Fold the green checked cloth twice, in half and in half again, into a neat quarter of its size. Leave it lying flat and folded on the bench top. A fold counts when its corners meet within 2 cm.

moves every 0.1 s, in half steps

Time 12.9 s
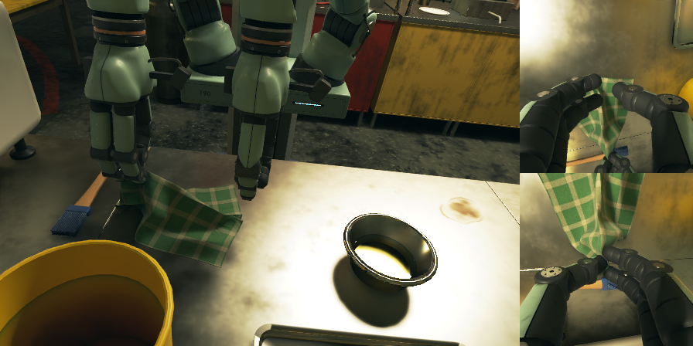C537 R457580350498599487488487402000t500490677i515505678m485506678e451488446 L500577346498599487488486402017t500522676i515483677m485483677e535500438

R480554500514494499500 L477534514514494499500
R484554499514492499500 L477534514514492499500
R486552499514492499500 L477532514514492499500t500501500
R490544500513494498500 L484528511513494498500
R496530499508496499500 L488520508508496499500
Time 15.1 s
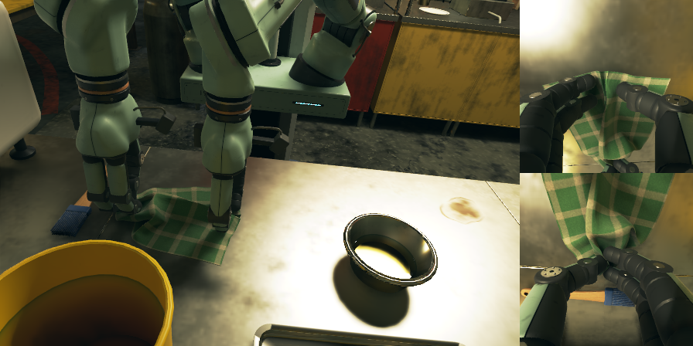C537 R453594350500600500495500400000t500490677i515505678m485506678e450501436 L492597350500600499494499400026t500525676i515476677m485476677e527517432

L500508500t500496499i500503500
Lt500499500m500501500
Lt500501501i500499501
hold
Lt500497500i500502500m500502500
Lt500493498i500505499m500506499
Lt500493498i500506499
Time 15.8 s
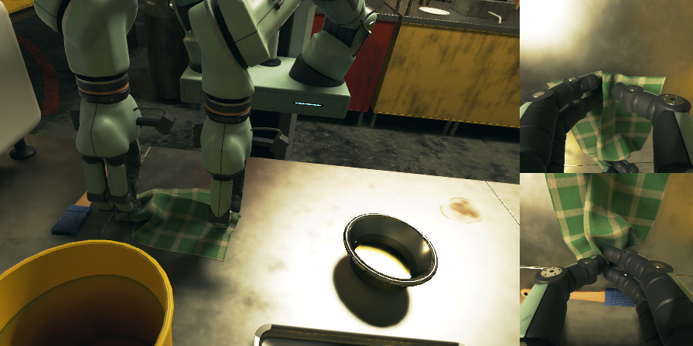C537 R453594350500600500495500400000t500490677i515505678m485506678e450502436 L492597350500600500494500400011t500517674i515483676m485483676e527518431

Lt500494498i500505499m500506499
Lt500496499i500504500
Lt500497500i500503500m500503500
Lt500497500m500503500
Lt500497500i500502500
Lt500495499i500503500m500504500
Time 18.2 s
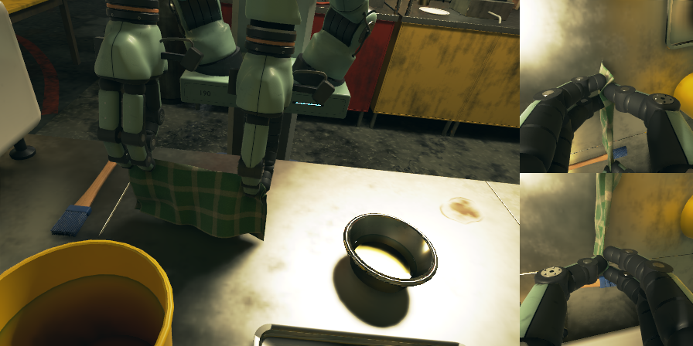C537 R461572350497598480485480403000t500490677i515505678m485506678e453484450 L503576343497598480485480403000t500508674i515491676m485492677e534497440

R504498499 L509498494
hold
hold
hold
hold
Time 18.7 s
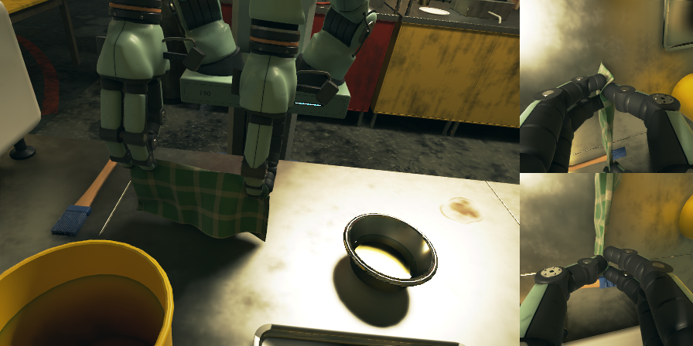C537 R461572350497598480485480403000t500490677i515505678m485506678e453484450 L503576343497598479485479403000t500508674i515491676m485492677e535497441

hold
hold
hold
R501506508496502501500 L501506508496502499500
R501514518491502502500 L503512517492502501500e495468529
R504522533487500502500 L505518529487500502500e489454547
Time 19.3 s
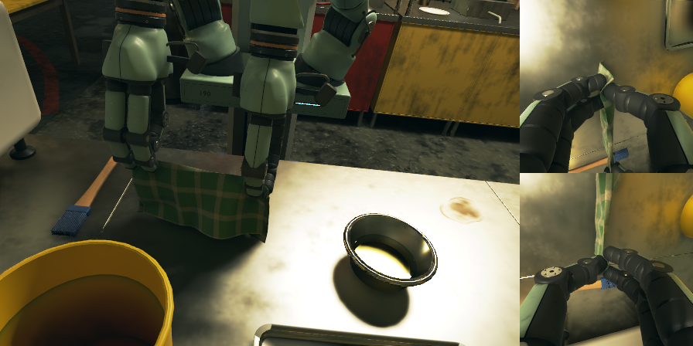C537 R462574352496597476485476404000t500490677i515505678m485506678e453482452 L503578345496597476484475404000t500508674i515491676m485492677e534494443

R505528542483500503500 L505522538485500503500e479450559
R506534546481500503500 L506528542483500503500e472454566
R507536548481500503500 L508530542479500502500e470460566
R507538548481500503500 L506530542479500502500e472466562
R507538548479500504500 L506530542479498504500e476472554
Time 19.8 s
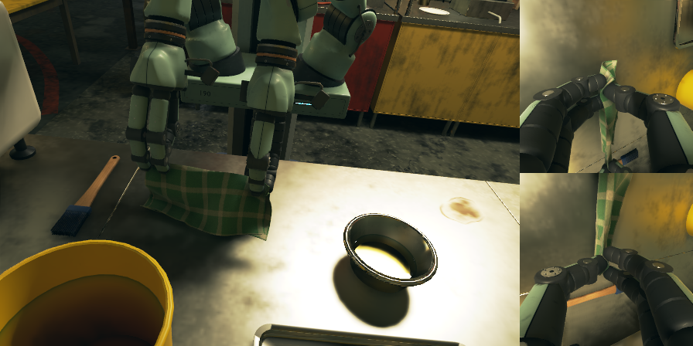C537 R463582363494592461485461409000t500490677i515505678m485506678e453472464 L505585355494592461485461409000t500508674i515491676m485492677e528482459

R508538546479500504500 L507530540479498504500e483476548
R508536544479500504500 L509530538479500502500e488480541
R507534540479500502500 L508528534479500502500e492484531
R508530536481500503500 L507522530479500502500e498488524
R506526532483500503500 L505520525481500503500e505488515
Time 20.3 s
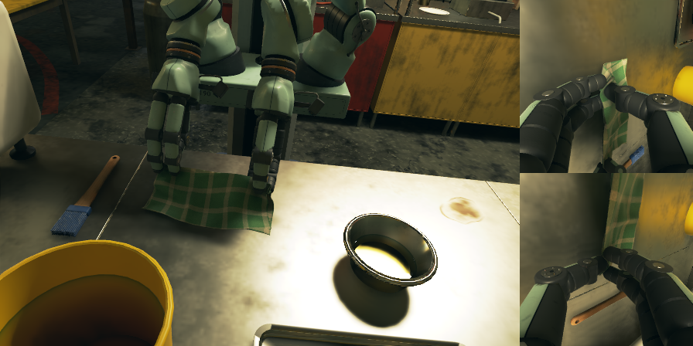C537 R465592374491582444487443419000t500490677i515505678m485506678e472469472 L506592364491582443488442419000t500508674i515491676m485492676e525477469

R503520525485500503500 L504518521483500503500
R501512518485500503500 L503512517486500501500
R500506510489500502500 L502506511
hold
hold
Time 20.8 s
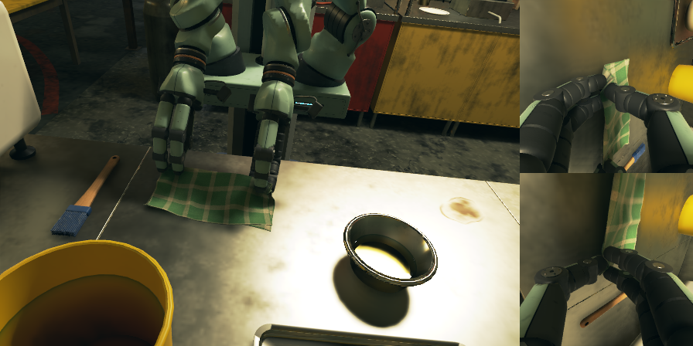C537 R466594377491577436488436424000t500490677i515505678m485506678e491473475 L507594367490577437488436424000t500508674i515491676m485492676e527476470

L500500498500500500500
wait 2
Rt500506496i500496497m500496497 L500500500t500492496i500507497m500506497
R498500502t500492500i500511500m500511500 L500500502t500504500i500496500m500495500
R499500504t500477500i500524500m500519500 L501500504t500517502i500485502m500484501
R499498504t500476501i500522500m500527501 L501498506t500520503i500482502m500481502
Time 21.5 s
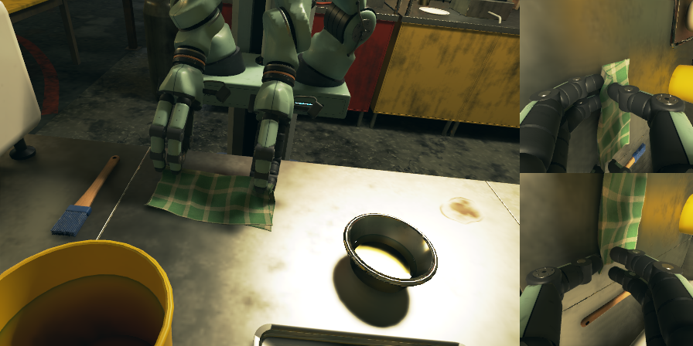C537 R465594378490577437488436424019t500477677i515519678m485518678e491473475 L507594368490577437488436424011t500517675i515484677m485484677e527476470

R502496509t500480500i500522500m500522500 L502498513t500517502i500485502
R503498517t500487501 L502498523t500508501e517488507
R505496525t500488501 L504496531i500497500e522484512
R507494530t500488501m500502500 L506492536i500498500e521482518
R505492529504500501500t500488501 L506488534503510496500e525480519
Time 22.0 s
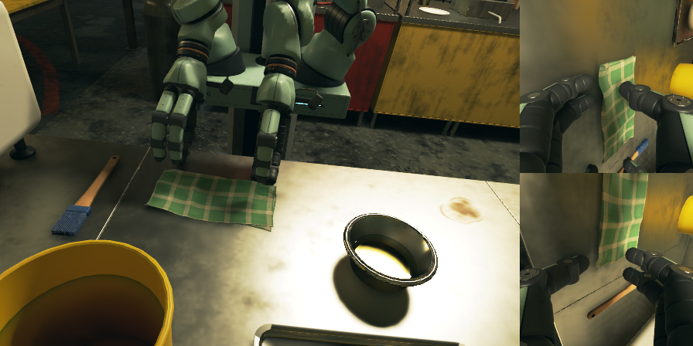C537 R466592382490577436488436424048t500465676i515535678m485535678e492471480 L508593374490577436488436424034t500529677i515473678m485473678e531472473

R502492523508500499500t500491501 L505482525508524491500e530480516
R501492518511500498500 L503476517511538484500
R498488520513500498500t500496501 L497470514514546480500
R494482523514500499500t500500501 L493468507516550481500e515490509
R492478523515500497500t500505500 L488468500516550479500e506498499
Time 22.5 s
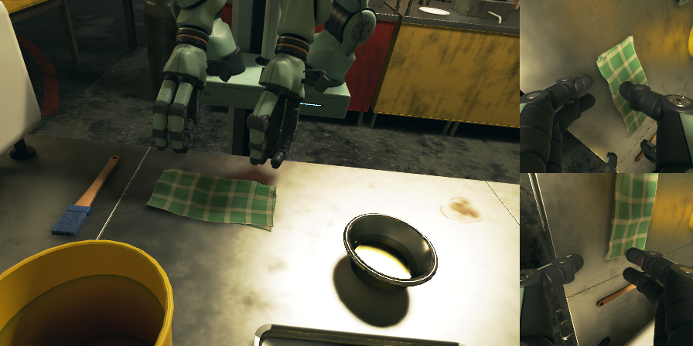C537 R466589389491583445487444418056t500457677i515536678m485536678e479464484 L507586379481585451451449430034t500529677i515472678m485473678e537468477

R488476522515500497500t500506500 L479470490516550479500e503506486
R483474523517500497500 L475474483516550479500e497514471
R481470525516500499500 L468482476516550481500
R479468525514500499500 L462488473516550481500
R477466526515500497500 L456494472516550481500
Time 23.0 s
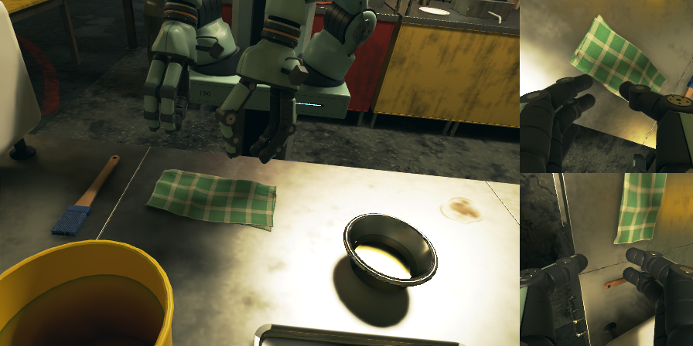C537 R461581396493590457486456411051t500462677i515536678m485536678e455460490 L499581374481595473415471456034t500529677i515472678m485472678e536472469

R473462525515500497500 L451500469514550480500
R469460527517500497500 L449508468514550480500
R469458527516500499500 L451514470516550481500
R464456528516500499500 L456520474516550481500
R460454527514500499500 L462524477516550481500
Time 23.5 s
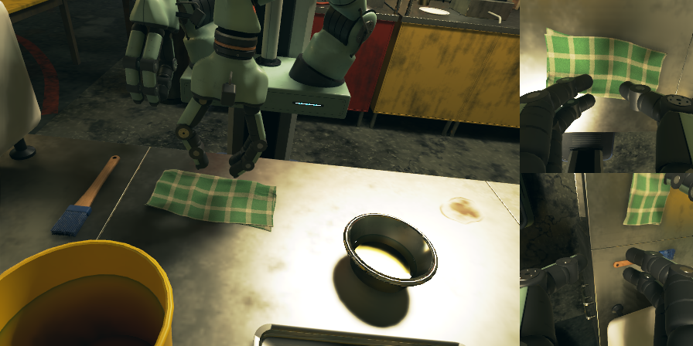C537 R453570403495595469486469406051t500462677i515536678m485536678e439459498 L487584367493599493400492497034t500529677i515472678m485472678e527489452

R463458524513502498500 L472522485513542484500
R472468517511502498500 L485518491508532487500
R486480512508500499500 L496510497505520493500
R493492505
L500500500
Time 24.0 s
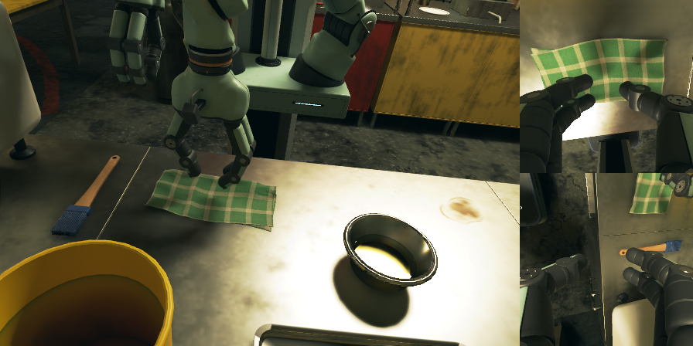C537 R447564407497597476485475404051t500462677i515536678m485536678e434459503 L485588365500600500402500517034t500529677i515472678m485473678e522502444

hold
hold
L504510499
L509524498
L511536496
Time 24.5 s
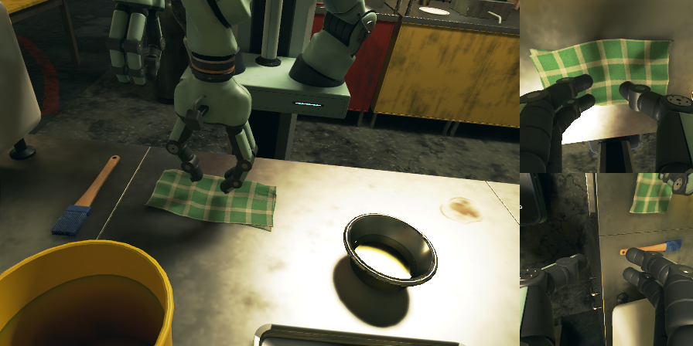C537 R447564407496597476485475404051t500462677i515536678m485536678e434459503 L486591365500600500401500517034t500529677i515472678m485473678e522502444

L509540498
L504534501
L500526500
L500516500
hold
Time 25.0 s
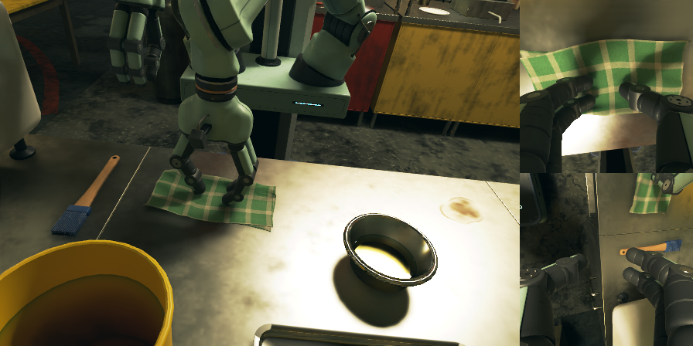C537 R447564407496597476485475404051t500462677i515536678m485536678e434459503 L487597364500600500401500517034t500529677i515473678m485473678e522504442

hold
Lt500498500i500502500m500502500
Lt500495500i500505500m500505500
hold
L500508502t500495500i500504500m500504500
Lt500495500i500504500m500504500
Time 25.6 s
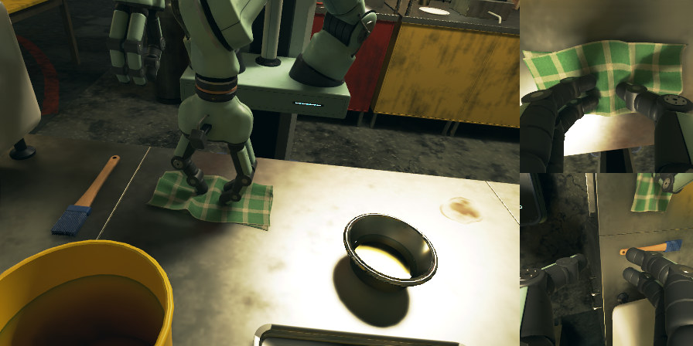C537 R447564407496597476485475404051t500462677i515536678m485536678e434459503 L487597364500600500401500517024t500524676i515477678m485477678e522504442

Lt500495500i500504500m500504500
Lt500496500i500504500m500504500
Lt500496500i500504500m500504500
Lt500496501i500504501m500504501
hold
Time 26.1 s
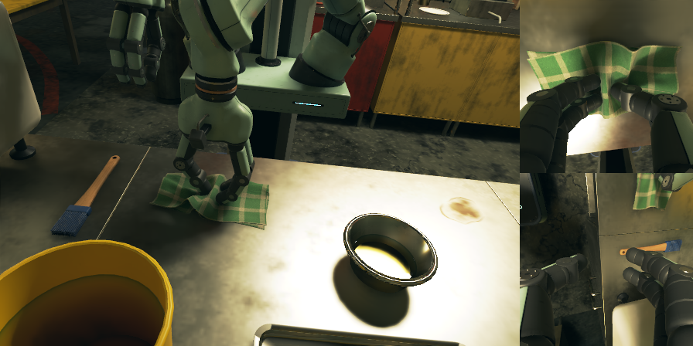C537 R447564407496597476485475404051t500462677i515536678m485536678e434459503 L486597365500600500401500517010t500517676i515484678m485484678e522504443

Lt500496501i500504501m500504501
Lt500495500i500505500m500505500
Lt500495500i500505500m500505500
Lt500495500i500505500m500505500
Lt500496500i500505500m500505500
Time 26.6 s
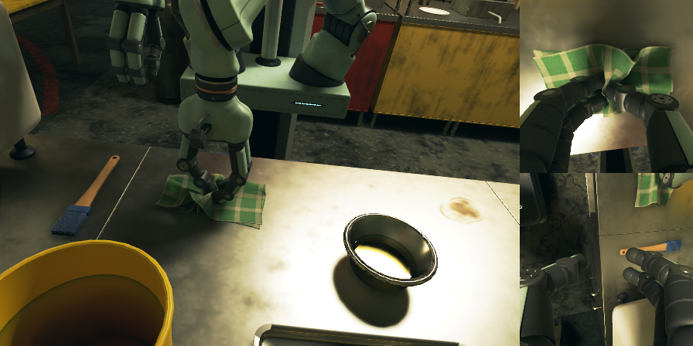C537 R447564407496597476485475404051t500462677i515536678m485536678e434459503 L487597365500600500401500517000t500510676i515490678m485490678e522504443

Lt500496500i500505500m500505500
Lt500501500i500505500m500505500
Lt500500499i500506500m500506500
L500510500t500495498i500504498m500504498
Lt500489496i500506497m500506497
Lt500484494i500509495m500509495
R500500498
